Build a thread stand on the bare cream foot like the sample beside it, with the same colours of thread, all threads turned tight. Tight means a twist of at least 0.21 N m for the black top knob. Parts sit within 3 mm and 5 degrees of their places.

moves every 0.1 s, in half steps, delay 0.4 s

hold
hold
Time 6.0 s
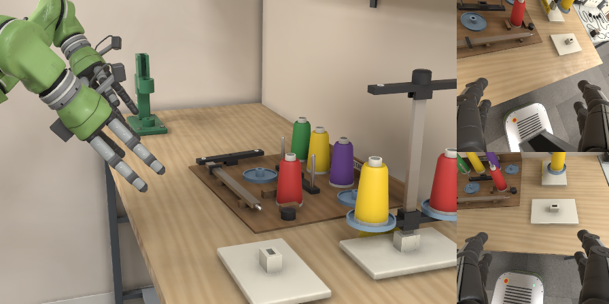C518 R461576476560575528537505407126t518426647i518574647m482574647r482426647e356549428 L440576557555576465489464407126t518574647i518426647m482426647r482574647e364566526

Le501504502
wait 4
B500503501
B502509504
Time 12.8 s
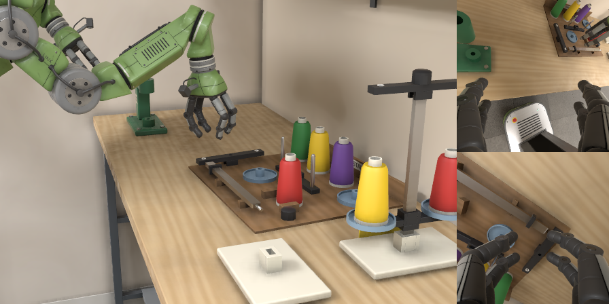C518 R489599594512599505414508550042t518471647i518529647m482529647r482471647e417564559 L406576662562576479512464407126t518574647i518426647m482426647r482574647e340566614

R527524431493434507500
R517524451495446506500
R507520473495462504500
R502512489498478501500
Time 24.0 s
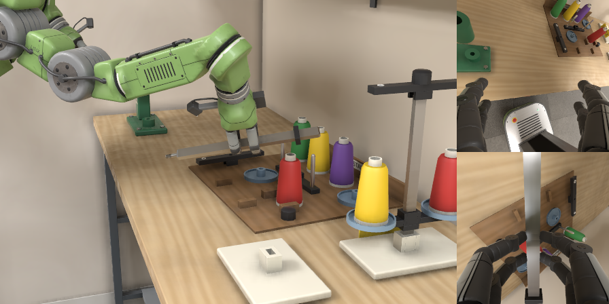C518 R507586533518578559499440580015t518485646i518516646m482515646r482485646e428551531 L406576662562576479512465407126t518574647i518426647m482426647r482574647e340567614

R503472453533546515500
R500474453534546517500
R500476453537544518500
R499478451539544516500
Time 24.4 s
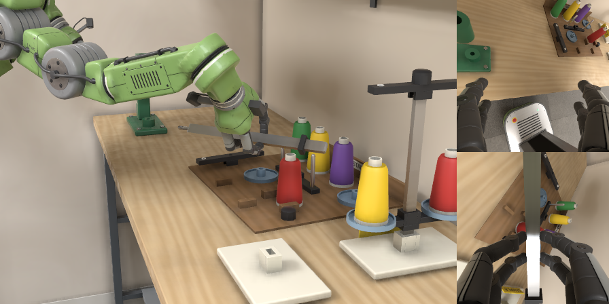C518 R509581524531566568533425557015t518485646i518516646m482515646r482485646e427549526 L406576662562576479512465407126t518574647i518426647m482426647r482574647e340567614

R498478450541544515500
R497480451541542515500
R497480448541540515500
R497484448542540514500
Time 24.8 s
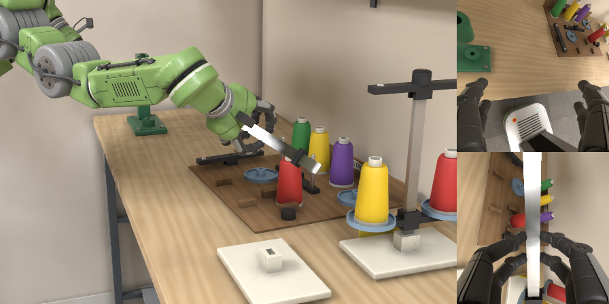C518 R511576514547552571557420521015t518485646i518516646m482515646r482485646e425547522 L406576662562576479512465407126t518574647i518426647m482426647r482574647e340567614

R496488446544540513500
R496492446545538512500
R499494447546536509500
R500498446546536509500
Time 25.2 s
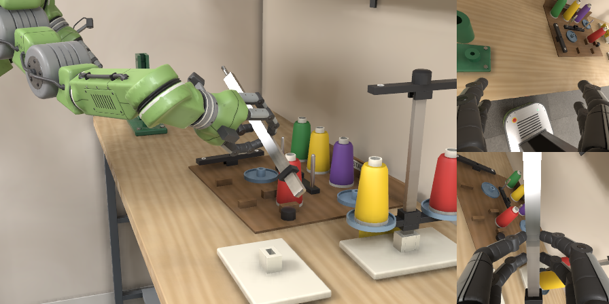C518 R511571502563538567566428478015t518485646i518516646m482515646r482485646e421547519 L406576662562576479512465407126t518574647i518426647m482426647r482574647e340567614

R501504447549536509500
R501510447549534507500
R500518453550532504500
R501524460548532502500
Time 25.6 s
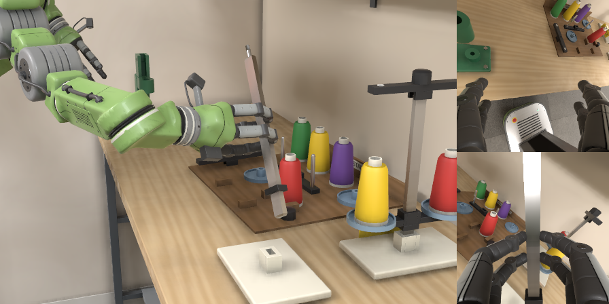C518 R512570490578522558560448439015t518485646i518516646m482515646r482485646e418548517 L406576662562576479512465407126t518574647i518426647m482426647r482574647e340567614

R502528472544528503500
R499528486536522501500
R498520494522514499500
R497508500509506499500
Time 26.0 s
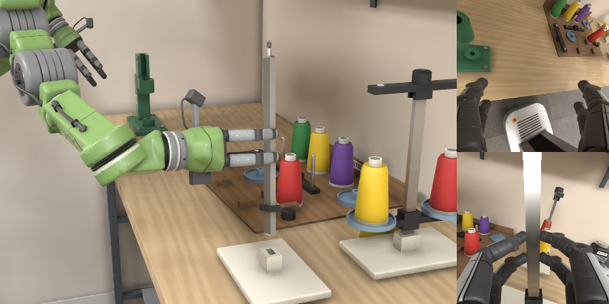C518 R513573479590508543543479412015t518486646i518516646m482515646r482485646e416550515 L406576662562576479512465407126t518574647i518426647m482426647r482574647e340567614

R498500501
hold
hold
hold
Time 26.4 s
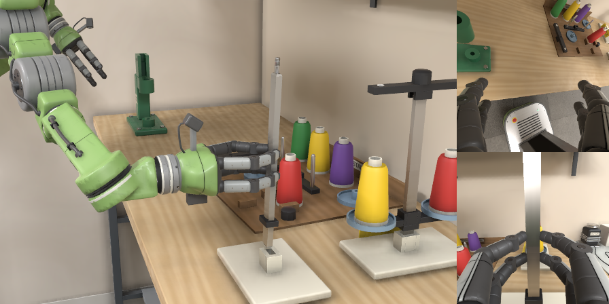C518 R513578475595500531531500405015t518486646i518516646m482515646r482485646e415553517 L406576662562576479512465407126t518574647i518426647m482426647r482574647e340567614

R498496504
R498494504
hold
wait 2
R497498502500502497500
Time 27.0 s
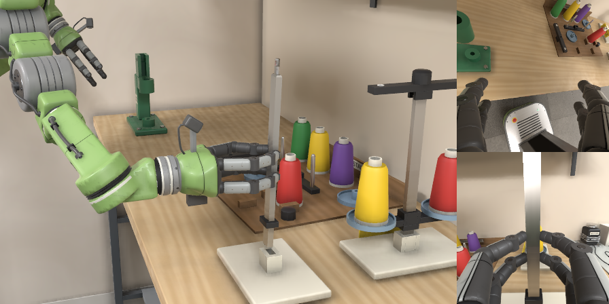C518 R513578475595500531531500405015t518486646i518516646m482515646r482485646e414553517 L406576662562576479512465407126t518574647i518426647m482426647r482574647e340567614

R495500504501508494500
R495502504501508494500
R497504502
R498506501
R498508501
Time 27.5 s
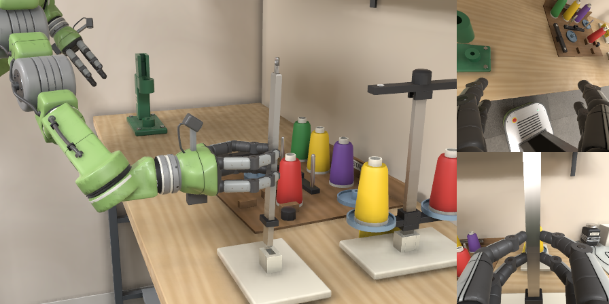C518 R513578475595499530530500405015t518486646i518516646m482515646r482485646e414553518 L406576662562576479512465407126t518574647i518426647m482426647r482574647e340567614

R498508501
R497508502
R497508502
R498508501
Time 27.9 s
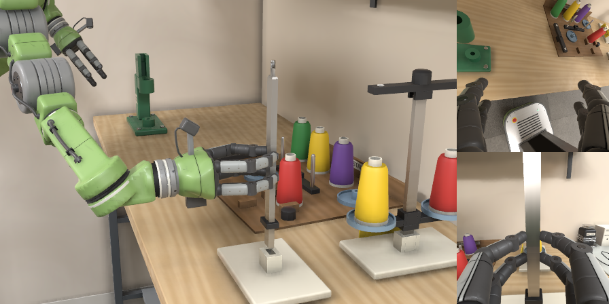C518 R513579475596497527527499404015t518486646i518516646m482515646r482485646e413554519 L406576662562576479512465407126t518574647i518426647m482426647r482574647e340567614

R500512503
R500516503
R498498501
hold
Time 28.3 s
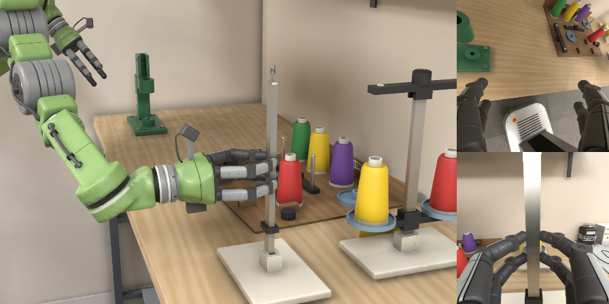C518 R513581475596497527527499404015t519485646i518516646m482515646r482485646e414555519 L406576662562576479512465407126t518574647i518426647m482426647r482574647e340566614

hold
hold
hold
hold
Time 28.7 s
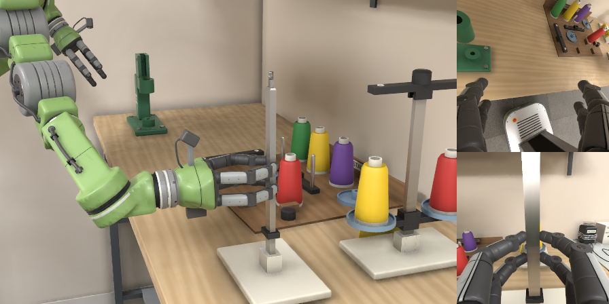C518 R513582475596497527527499404015t518485646i518516646m482516647r482485646e414555519 L406576662562576479512465407126t518574647i518426647m482426647r482574647e340567614

R498500501
R500502503 L498500501
R500504503
R497504502
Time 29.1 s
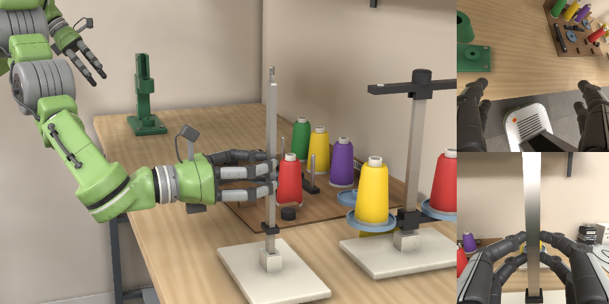C518 R513581475596497527527499404015t518485646i518516646m482516647r482485646e414555519 L406576662562576479512465407126t518574647i518426647m482426647r482574647e340567614

R497504502
R497506502
R498506501
R498506501
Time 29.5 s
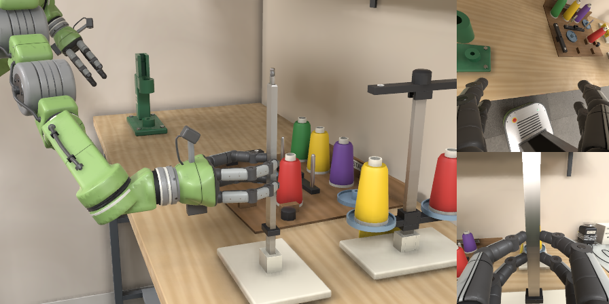C518 R513582475596497527527499404015t518485646i518516646m482516647r482485646e414555519 L406576662562576479512465407126t518574647i518426647m482426647r482574647e340567614

R498506501
R498506501
R498504501
R497504502
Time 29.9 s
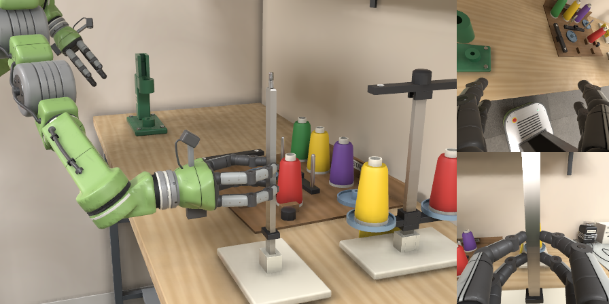C518 R513583475596497527527499404015t518485646i518516646m482516647r482485646e414556518 L406576662562576479512465407126t518574647i518426647m482426647r482574647e340567614

R497504502
R498506501
R498506501
R498506501
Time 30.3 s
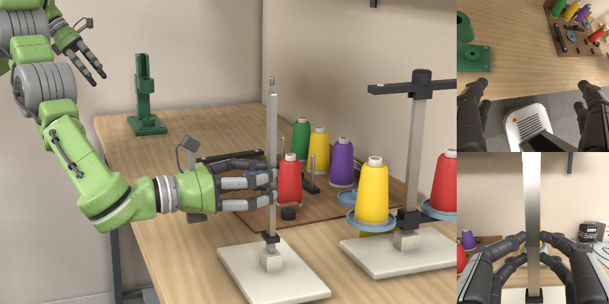C518 R513585475596497527527499404015t518485646i518516646m482516647r482485646e414556518 L406576662562576479512465407126t518574647i518426647m482426647r482574647e340567614

R498504501
R498504501
R497504502
R497506502
